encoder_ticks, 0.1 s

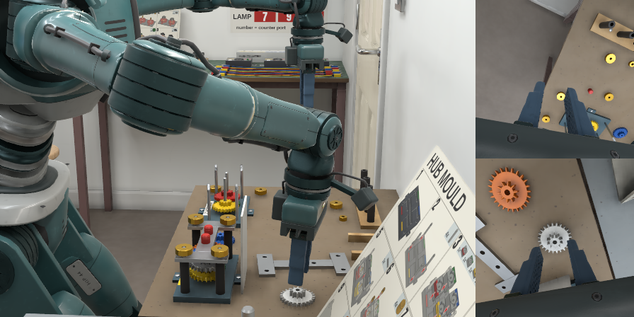R joints 81 61 -104 108 -97 72 -112, 397 -283 47, -7 3 -100, -34 -94 0, 34. L joints 95 46 -95 96 -87 88 -130, 490 226 191, 1 0 -100, 2 -100 0, 28. Torso joints 393. Base. Camera 248 -1188 485, 6 96 -28, 100 -7 -1
2968,2742,867,3275,945,2872,773,34,3129,2576,970,3137,1059,3052,572,28,393,0,0,2048

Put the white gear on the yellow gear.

2950,2740,868,3267,937,2854,846,34,3129,2576,970,3137,1059,3052,572,28,393,0,0,2048
